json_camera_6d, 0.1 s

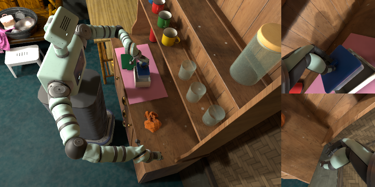R 76 362 1064, -7 51 86, 99 -4 11, 25, tips 13 21 104, 18 58 105, 3 58 105. L 22 -192 1359, -7 50 86, -99 5 -11, 7, tips 13 -27 105, 18 -47 106, 4 -47 106. Base. Camera 1234, 7 -51 -86
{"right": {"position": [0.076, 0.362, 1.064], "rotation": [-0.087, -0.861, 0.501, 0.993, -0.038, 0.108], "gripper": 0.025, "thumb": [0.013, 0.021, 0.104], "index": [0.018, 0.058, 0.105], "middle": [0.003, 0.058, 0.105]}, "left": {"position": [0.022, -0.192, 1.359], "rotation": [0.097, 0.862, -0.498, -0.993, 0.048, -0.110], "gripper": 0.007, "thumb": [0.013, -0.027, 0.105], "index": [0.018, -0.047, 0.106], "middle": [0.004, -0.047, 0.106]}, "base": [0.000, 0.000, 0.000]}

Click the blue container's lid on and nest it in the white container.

{"right": {"position": [0.076, 0.362, 1.064], "rotation": [-0.087, -0.862, 0.500, 0.993, -0.037, 0.108], "gripper": 0.025, "thumb": [0.013, 0.020, 0.105], "index": [0.018, 0.058, 0.105], "middle": [0.003, 0.058, 0.105]}, "left": {"position": [0.021, -0.190, 1.364], "rotation": [0.097, 0.862, -0.498, -0.993, 0.048, -0.110], "gripper": 0.000, "thumb": [0.014, -0.041, 0.100], "index": [0.017, -0.038, 0.102], "middle": [0.004, -0.042, 0.103]}, "base": [0.000, 0.000, 0.000]}
